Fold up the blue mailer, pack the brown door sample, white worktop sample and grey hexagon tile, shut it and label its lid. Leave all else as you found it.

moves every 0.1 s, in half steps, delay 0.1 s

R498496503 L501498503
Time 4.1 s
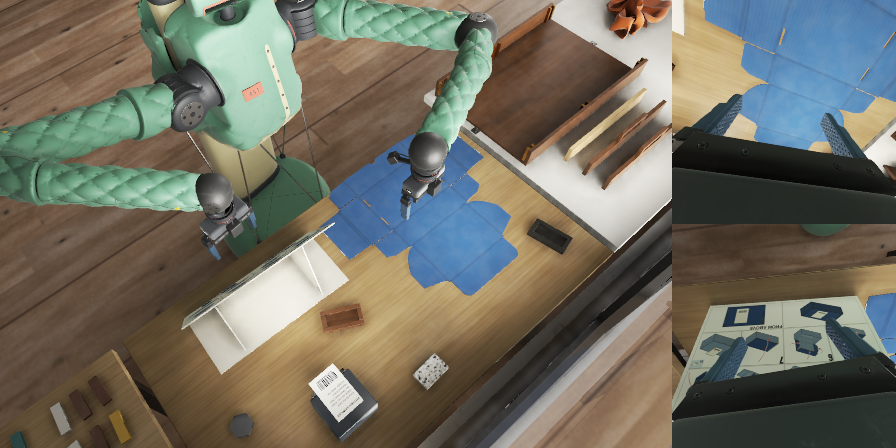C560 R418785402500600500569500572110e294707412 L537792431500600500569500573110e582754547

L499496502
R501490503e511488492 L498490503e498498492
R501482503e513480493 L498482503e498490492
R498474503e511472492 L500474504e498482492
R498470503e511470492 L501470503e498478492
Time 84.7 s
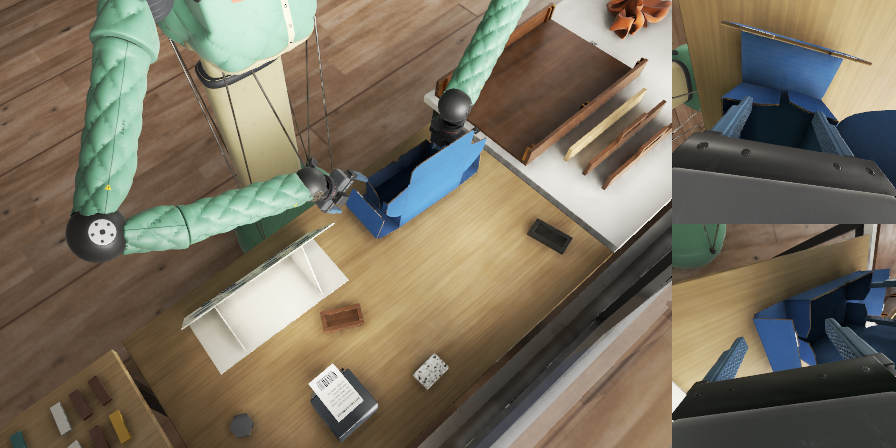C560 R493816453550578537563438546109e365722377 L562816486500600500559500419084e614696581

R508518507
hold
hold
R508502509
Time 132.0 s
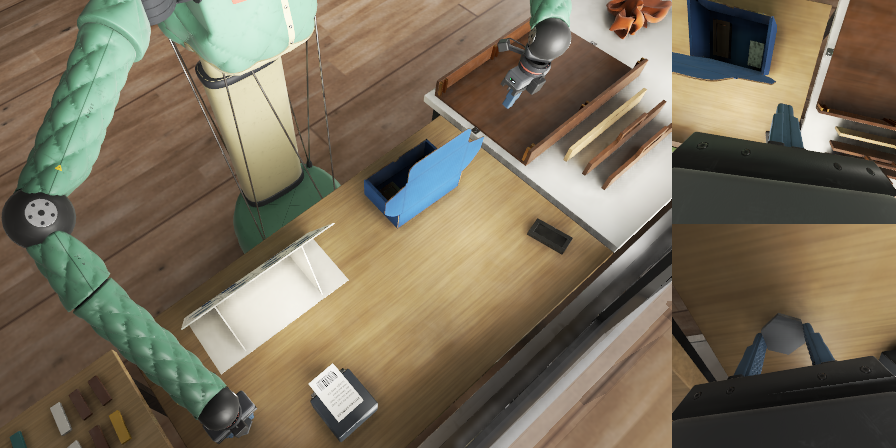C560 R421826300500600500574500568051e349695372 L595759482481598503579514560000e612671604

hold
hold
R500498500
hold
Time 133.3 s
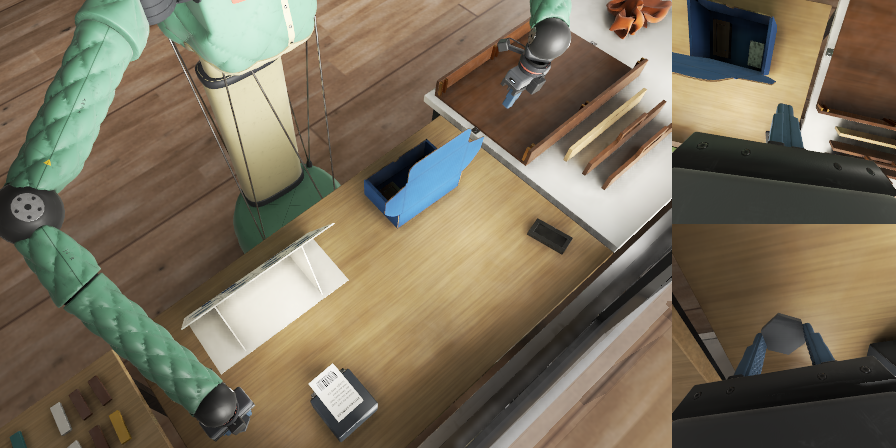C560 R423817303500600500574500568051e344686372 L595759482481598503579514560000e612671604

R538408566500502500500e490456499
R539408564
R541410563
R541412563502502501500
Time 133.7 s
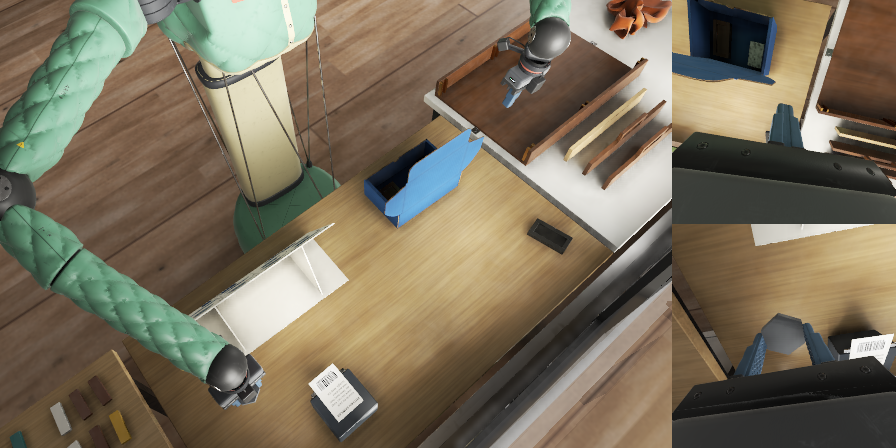C560 R430801315500600499574500567051e339678373 L595759483481598503579514560000e612670604

R538414560e503466497
R539412563e509464497
R539412563e507466498
R537412564e511468497
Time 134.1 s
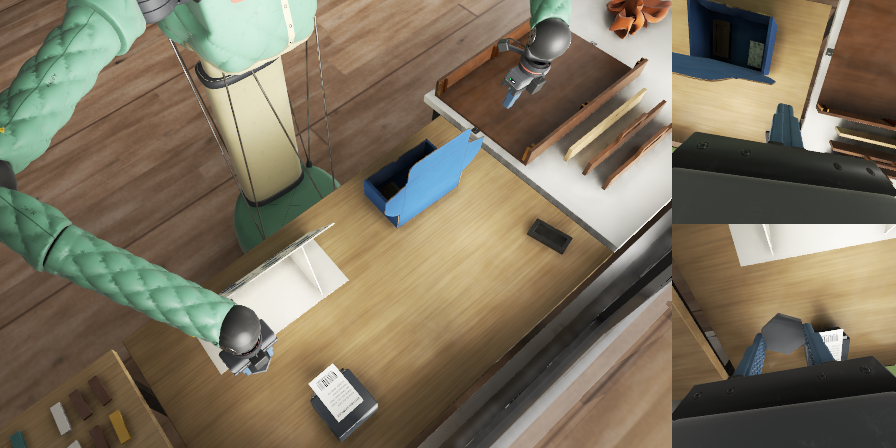C560 R440780329500600500575500566051e335667375 L595759483480598503579514560000e613670603

R539414564500502500500
R542422568
R546430573502502501500
R552450581e540480487
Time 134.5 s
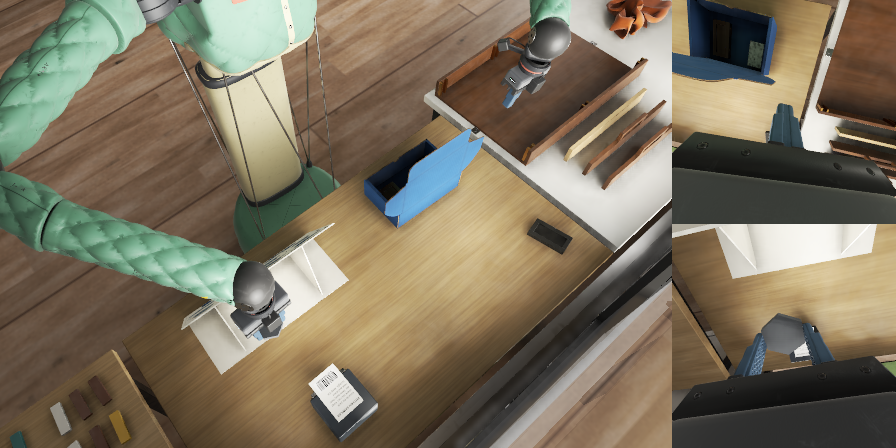C560 R448765341500600499575501566051e334662375 L595759483481598503579514560000e612671604

R556468589e553484483
R561482594500502500500e560490481
R561492594e567492481
R559498594e573500481
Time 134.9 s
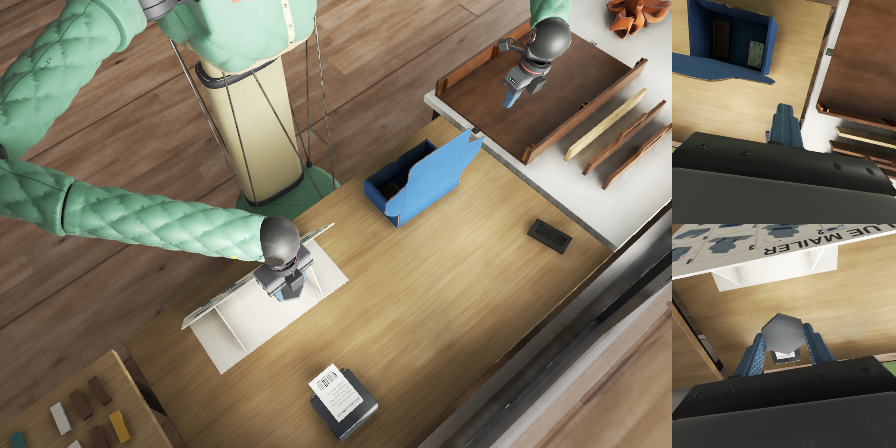C560 R460758360499600500576501565051e342658373 L595759483480598503579514560000e613670603

R559496594e575500482
R558496596e579498483
R557498593501502498500e586500485
R559498594e590502486
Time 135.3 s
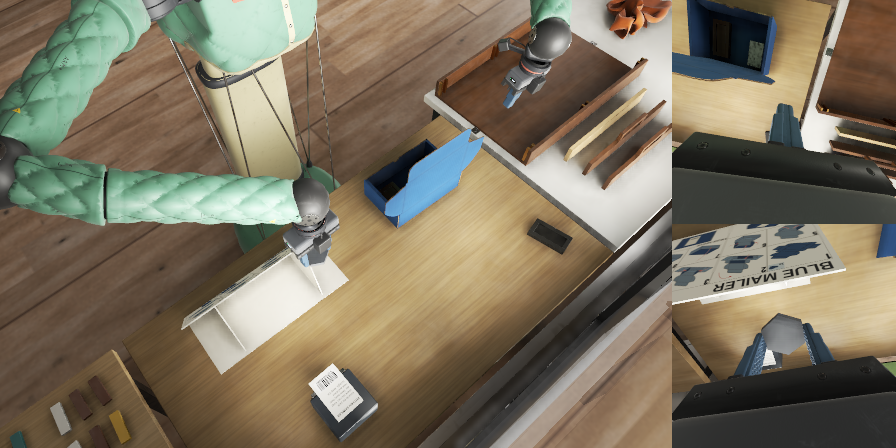C560 R473757380499600500576501565051e355657370 L595759483480598503579514560000e613670603

R560496596500502500500e594504487
R558498596e597506491
R556498595e599508493
R557496593503502499500e601506498
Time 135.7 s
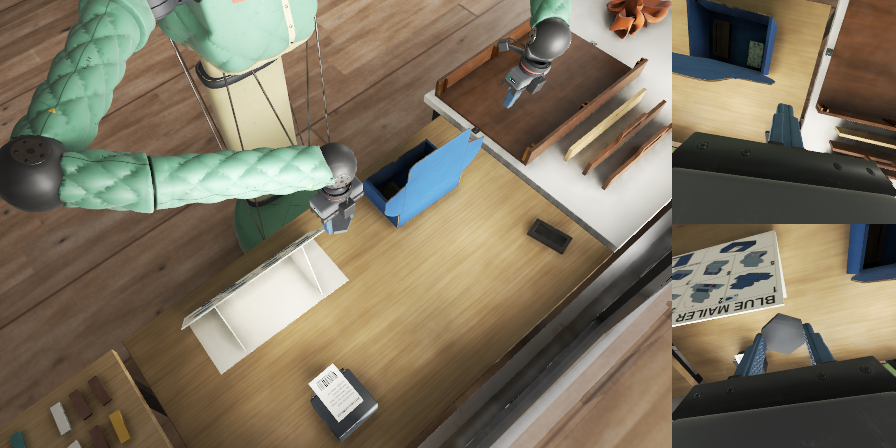C560 R488758402499600499577501563051e378656367 L595759483480598503579514560000e613670603

R556498595e606506504
R554500594e606510508
R558496598e612510512
R558498596500502500500
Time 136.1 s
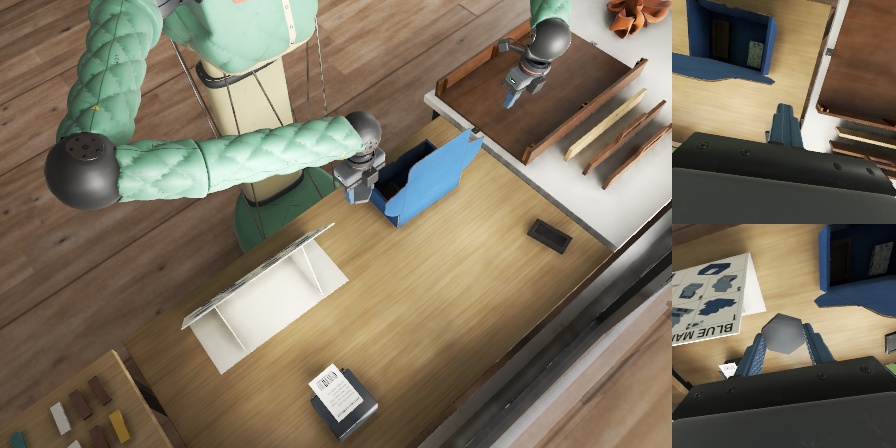C560 R499758419499600500578501563051e393656368 L595760483480598503579514560000e612671604

R556506595
R552522589
R550536587e605538525
R545556577501502498500e599544527
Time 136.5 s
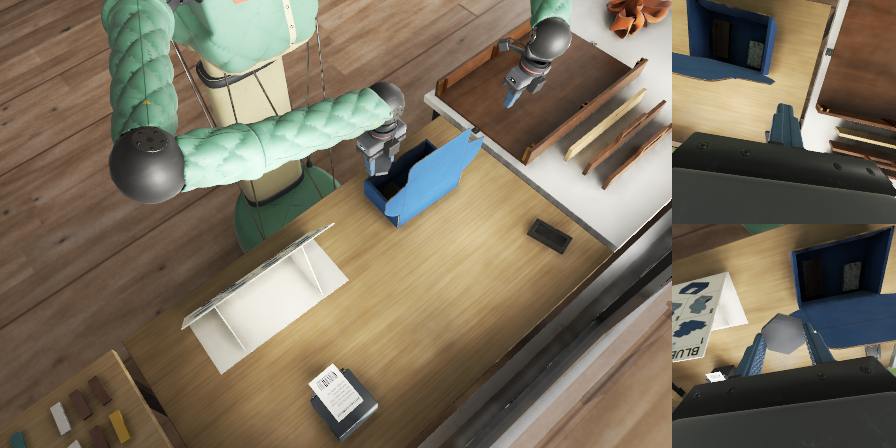C560 R512760439499600500578501562051e416659372 L595759483480598503579514560000e613671603

R541570569
R537582564
R535586561
R532584558499502497500e576572538
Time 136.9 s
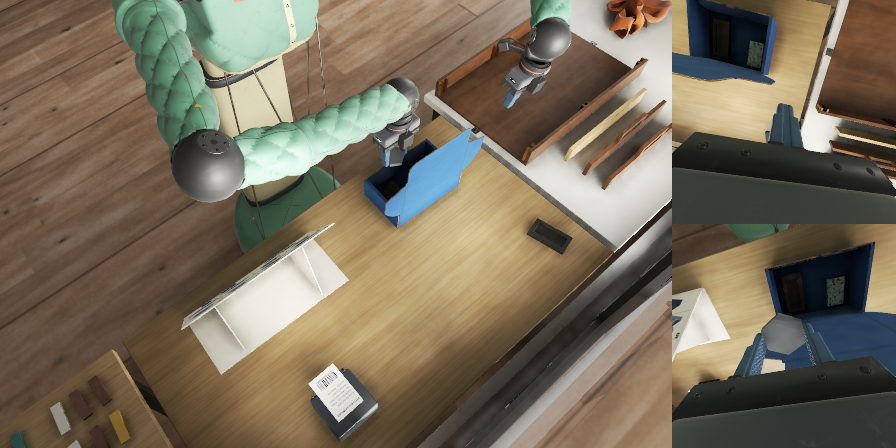C560 R522777456499600500579501561051e439674379 L595759483480598503579514560000e613670603

R532584558e575566542
R534584559e570572545
R533586561500502500500e565578547
R532584558e562576551
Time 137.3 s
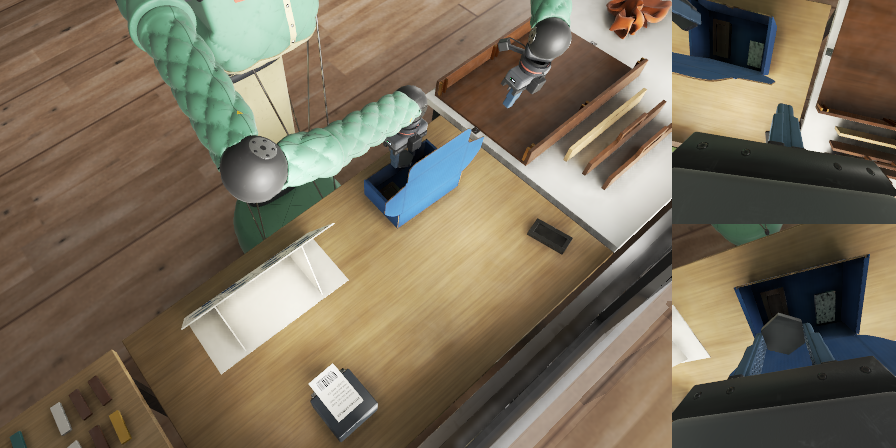C560 R529793467499600500580501561051e450684386 L595759483481598503579514560000e613670603

R532578552e555570551
R519546533e534546534
R505512512
hold
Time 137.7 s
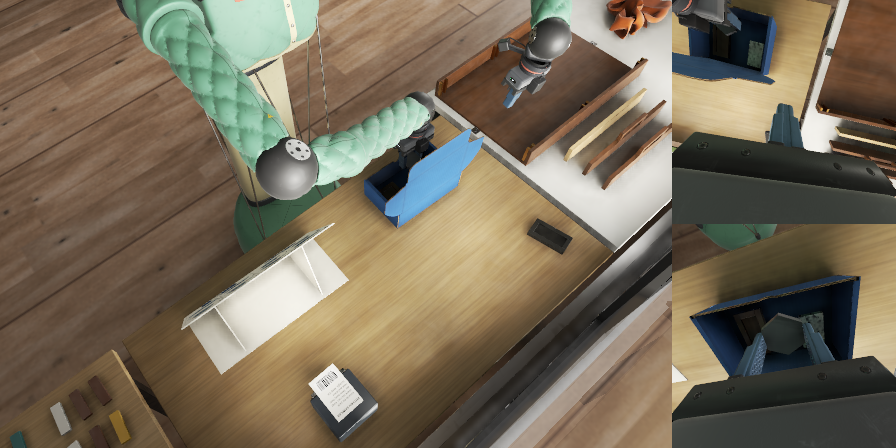C560 R536809478499600499580501560051e460697395 L595759483480598503579514560000e613670603

hold
hold
hold
R497518501501502498500 L468496475503500497500
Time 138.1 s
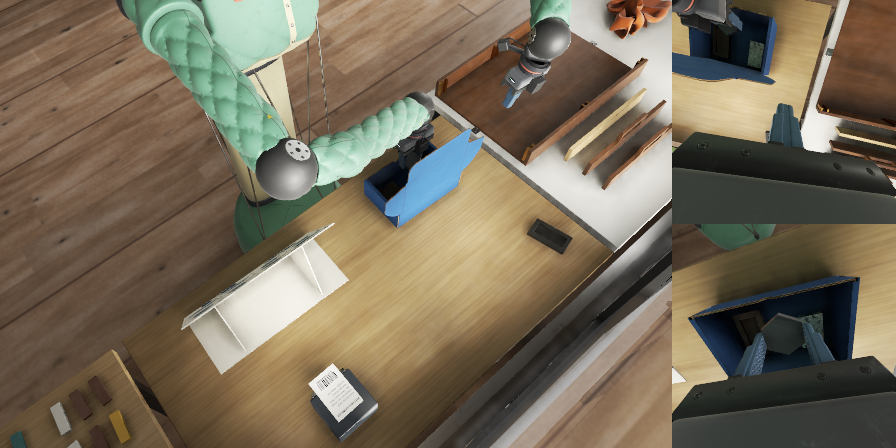C560 R536809478499600500580501560051e460697395 L595759483481598503579514560000e613670603

R497540501 L438494451506500494500
R496554499e504542514 L422494436506502494500
R497558497e511542520 L423494436506502494500e516492396
R497570501e509552524 L421494438508502494500e508490387
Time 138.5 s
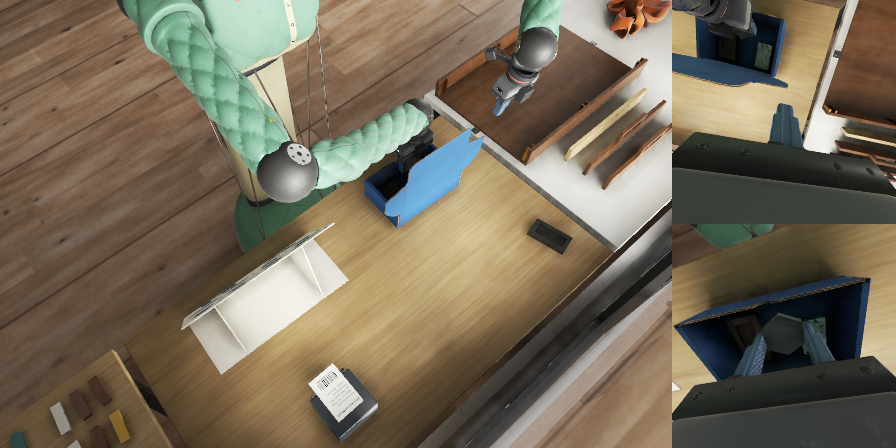C560 R536817478500600500581500559051e460702396 L585759475484598506579509560000e615670591

R497572501e505554523 L424492441508500494500e507492391
R495558503e504546520 L424492443506500494500e501496389
R497534503500500500510e504530514 L427492446506500494500e500498391
R497512501e503514509 L454494467e495500429
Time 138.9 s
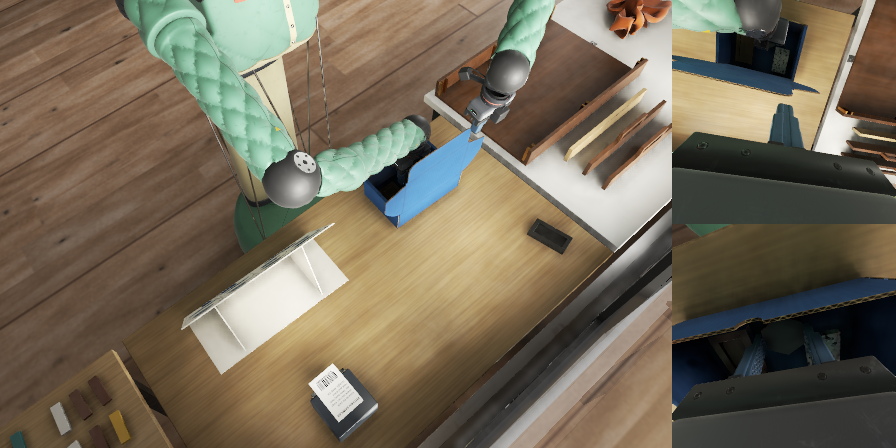C560 R536832478500600500581500559051e461712400 L569758461488599512580502560000e616667568

Re503508505 L481498488
hold
hold
hold
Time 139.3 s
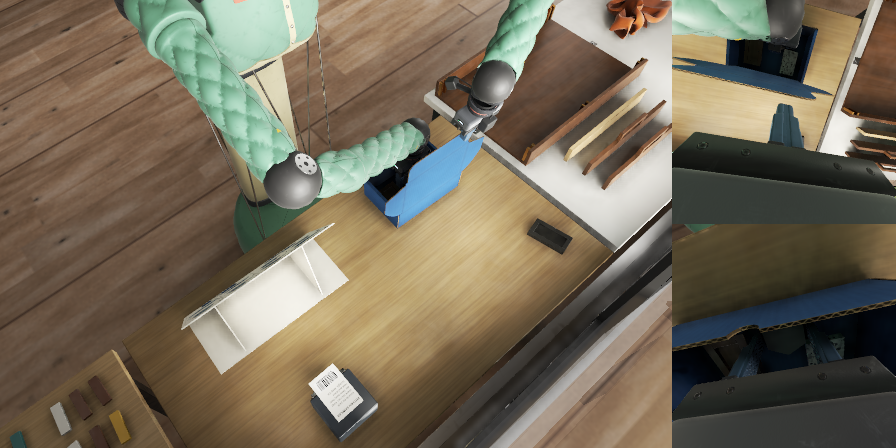C560 R536834478500600500581500559061e461713400 L564758457490599514580500560000e616667561

R498488499 L496496499
R496454499
R496416499e501452484
R497392501e502434480
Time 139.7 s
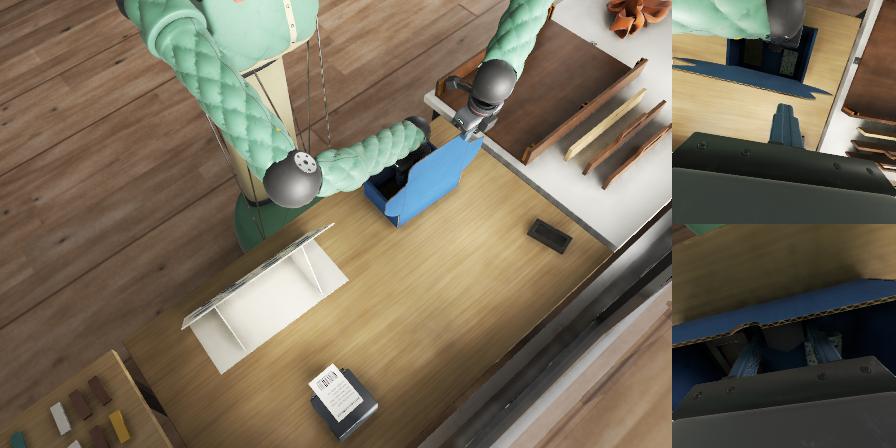C560 R536830478500600500581500559061e460711399 L564758456490599514580500560000e616667560

R494388498501500498493e493432475
R476406476503500499500e468444463
R457416451503500497486e441446448
R445428435504500495500e422452442
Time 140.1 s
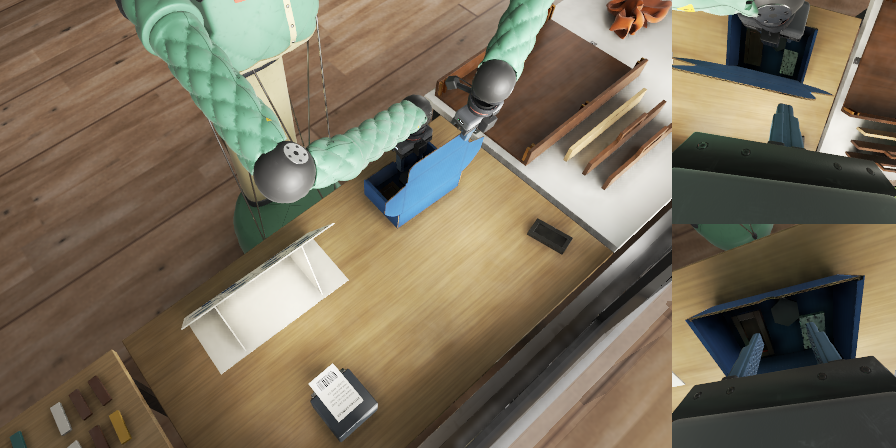C560 R534808476501600501581499559061e457696393 L564758457490599514580500560000e616667560

R446430433504500495492e419452445
R445432435506500495500e412452447
R443438436506500495493e408458452
R440448429504500495500e402464457
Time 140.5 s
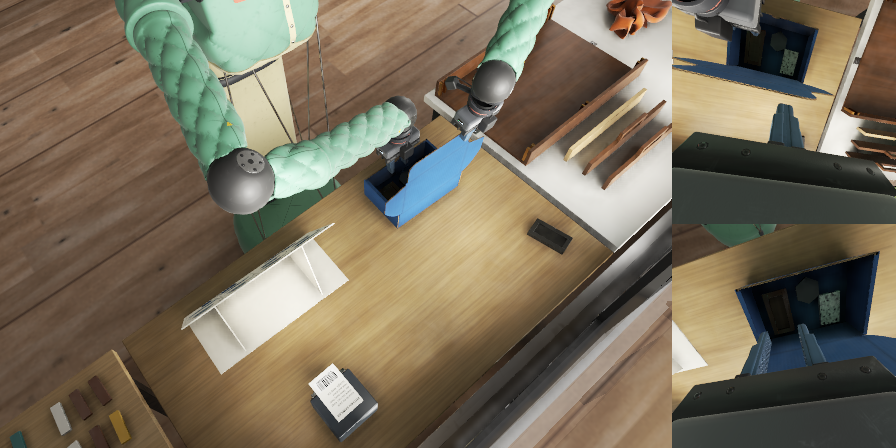C560 R523794462505600504580494559039e439684380 L564758456490599514580500560000e616667560

R436460423504500495492e392468458
R433474420504500495500e388476463
R431488420504500495493e391490472
R432492416504500495500e384490474
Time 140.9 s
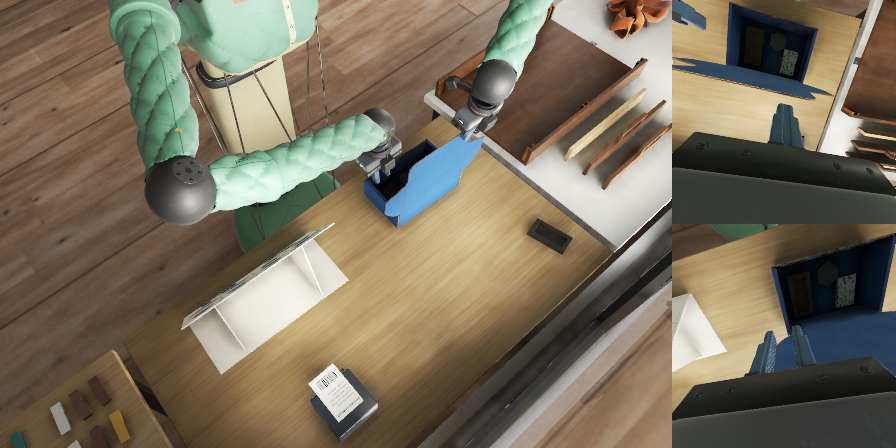C560 R511786446509599507580489559024e417677371 L564758457490599514580500560000e616667561

R438498416504500495492e393492481
R469500419504500495500e424496489
R506504427504500495492e463508497 Le499502489
R546526445504500493500e510530503
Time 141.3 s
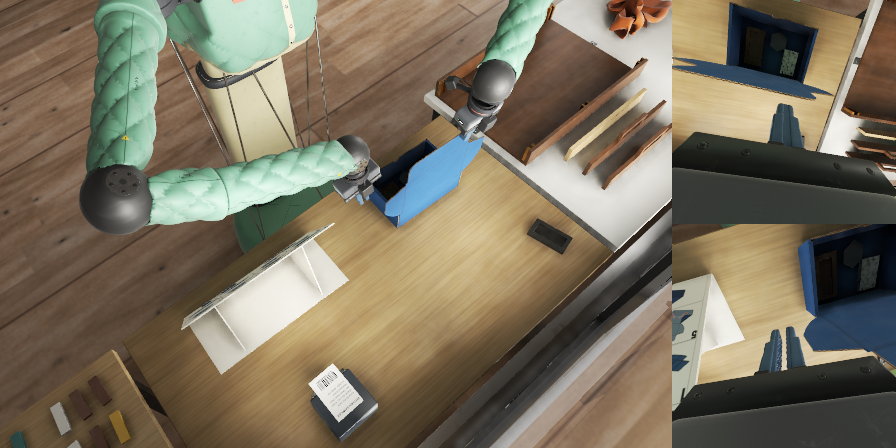C560 R499785428513599510580484558008e394674367 L564758456490599514580500560000e616667561

R566540462504500493500e542536507 Le497498482
R547538485
R518512497
hold
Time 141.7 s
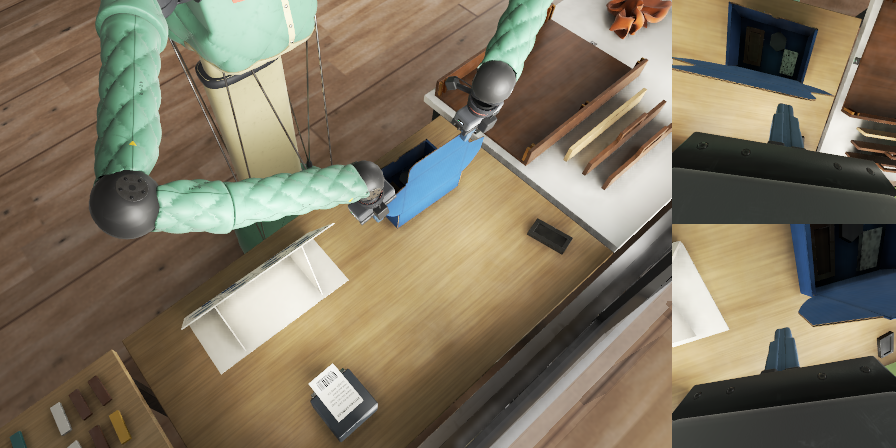C560 R510792419516598513579479558000e398679368 L564759457490598514580500560000e616667561

hold
hold
hold
R498500499
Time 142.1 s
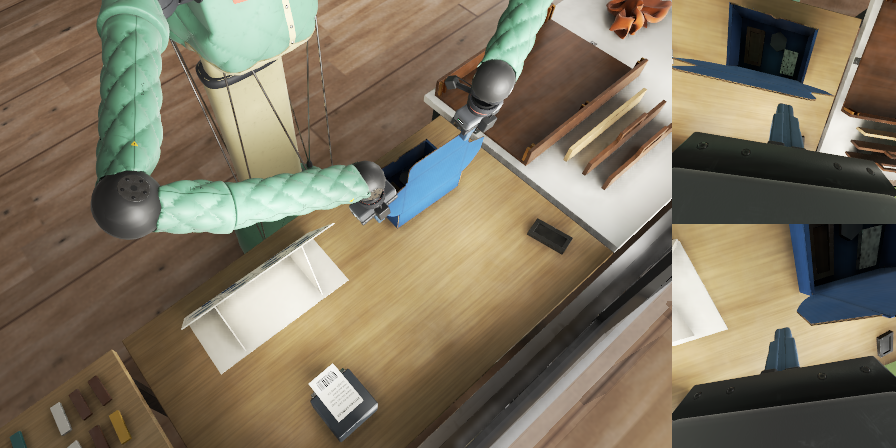C560 R510792419517598513579479558000e398679368 L564758457490599514580500560000e616667561

R498502499
R497500501
hold
hold
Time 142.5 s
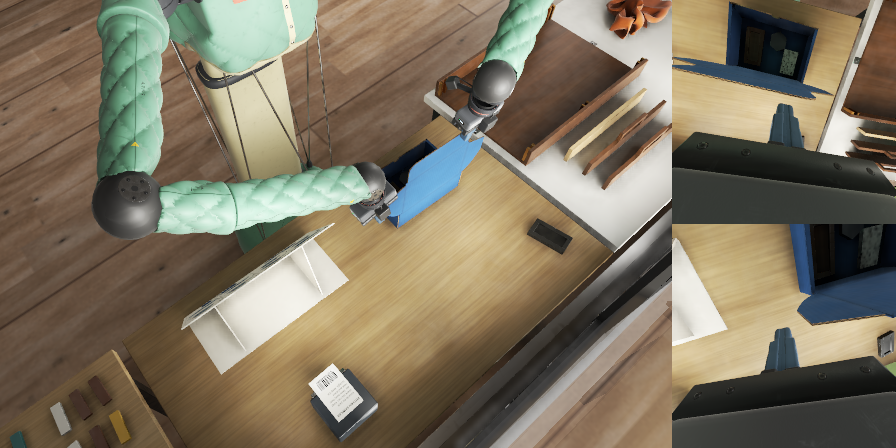C560 R510792419517598513579479558000e398680368 L564758456490599514580500560000e616667561

hold
R497496501 L489506507
L485514514500502500500
L481516519
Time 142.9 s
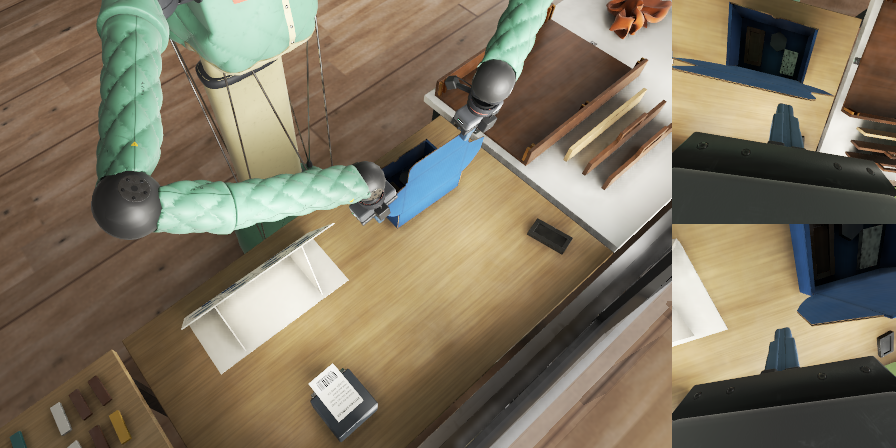C560 R510792419517598513579479558000e398679368 L563759457490599514580500560000e616667561

R497496501 L480512523
L480508523
L483510522
L483512522499500497500
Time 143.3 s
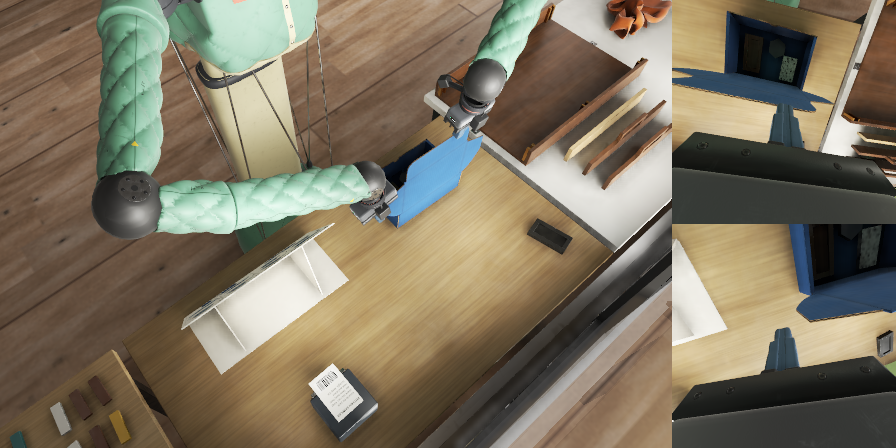C560 R510792419517598513579479558000e398679368 L560761461490599514581500559000e616668563

L480514525497500497500
L476524528494500494500
L473534533492500493500e503516511
L473548533490500493500e501520509
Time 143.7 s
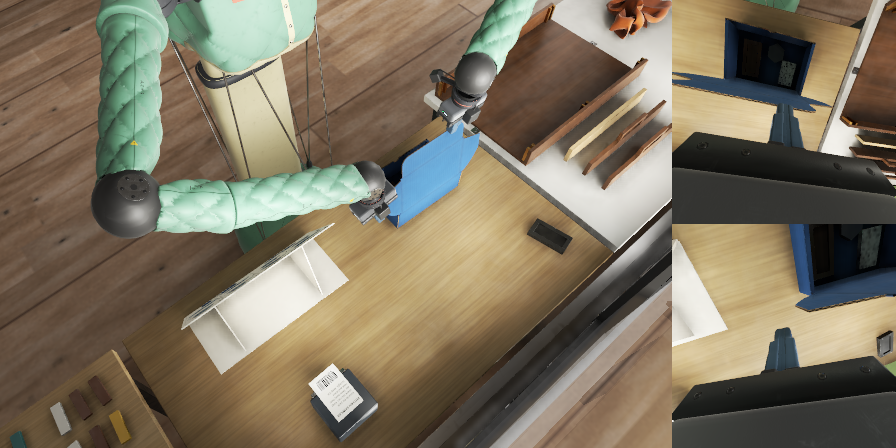C560 R510792419517598513579479558000e398679368 L556761466492599511581500559000e616669567

Re504510501 L476562528488500492500e501528504
L483562522488500490500e501532504
L487550515488500490500e500526500
L488548511488500490500e501528498
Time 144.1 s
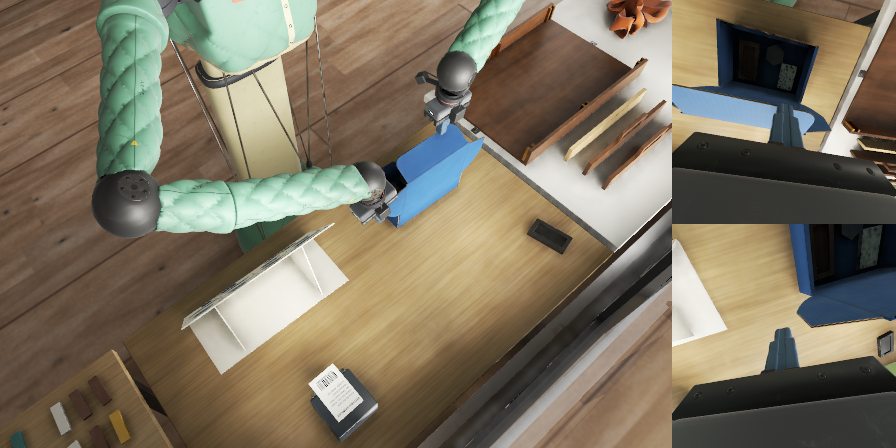C560 R510792419517598513579479558000e398680368 L552773472498600503581500559000e616674571

L492544506486500491500e498524493
L497538503
L501528498497500497500
L501518498
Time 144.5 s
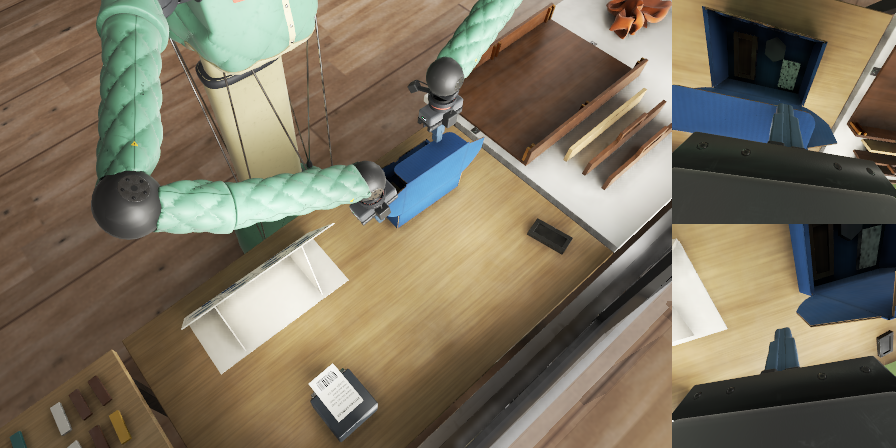C560 R510791419517598512579479558000e398679368 L551781473503600496581500559000e616678571

L499500497
L497472501
L496446505
L503424516
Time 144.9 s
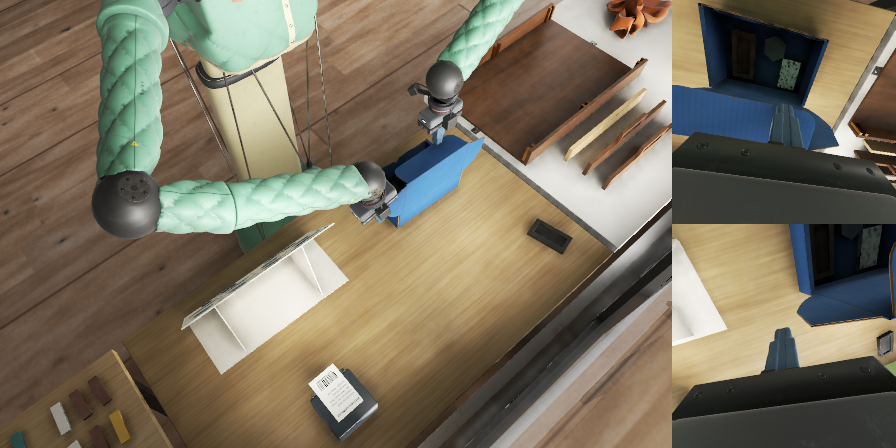C560 R510792419517598513579479558000e398680368 L551781473503600496581500559000e616678571

L519416527497500503500e499466558
L549446532495500509500e496476587
L579482535493500515500e489494603
L592506533491500516500
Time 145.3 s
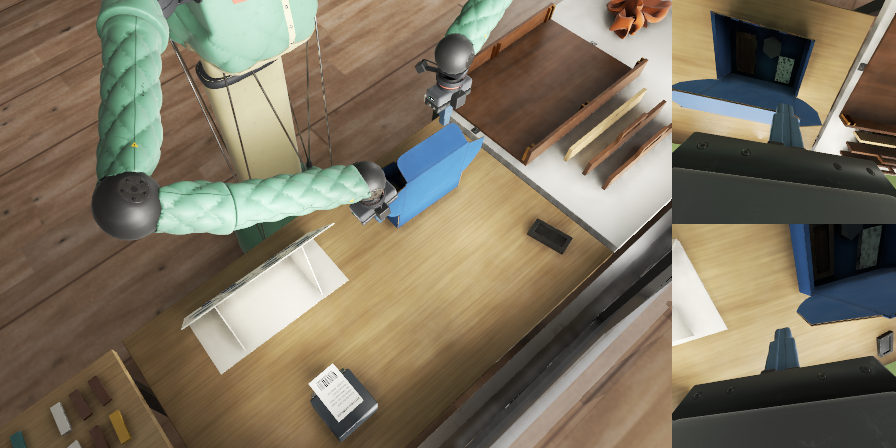C560 R510792419517598513579479558000e398680368 L557767477500600494581503559000e616672585

L593514531491500516500
L589526524490500518500
L583536515488500519500
L565558499488502519500
